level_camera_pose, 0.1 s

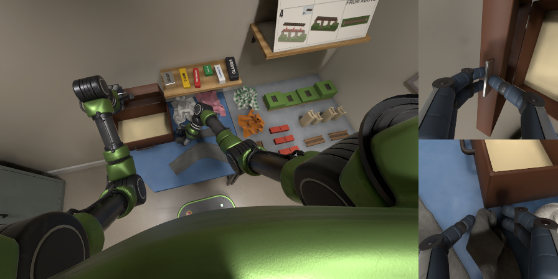R -167 889 413, -66 75 5, -10 -16 98, 40, tips 0 -29 146, 12 28 147, -12 28 147. L -393 613 491, -19 60 78, 14 80 -58, 2, tips 0 9 142, 12 -11 145, -12 -10 146. Base. Camera 938, 0 91 41, 100 0 0
R458722353434575505490484598040t500500500i500500500m500500500 L402653373481560578514580442002t500500500i500500500m500500500 B500500500

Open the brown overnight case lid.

Rt500501500 L401652374481560578514580442000t500491496i500504499m500506497
